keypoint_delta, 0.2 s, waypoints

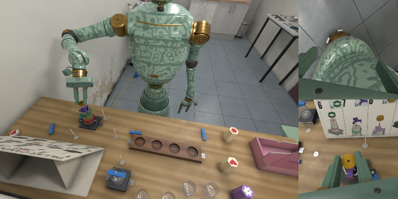R -321 506 457, 5 71 -70, -100 0 -8, 26. L 355 1049 843, -25 90 -35, -78 -40 -48, 110. Base. Camera 1522, 2 72 69, 100 -3 0

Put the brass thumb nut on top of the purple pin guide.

R500508500491500499509500501 L500501501500498498499499498 B500499500
